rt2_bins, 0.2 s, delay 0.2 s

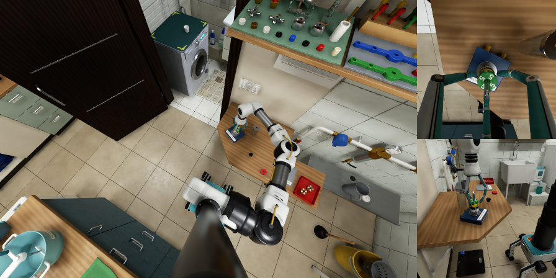R 586 65 891, 0 0 -100, -52 -85 0, 58, tips 0 -35 199, 31 18 199, -31 18 200. Base. Camera 28 23 1977, 31 18 -93, 48 -88 0

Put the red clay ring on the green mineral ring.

0 128 128 137 128 128 128 170 128 128 128 128 128 128 128 128 128 128 128 128
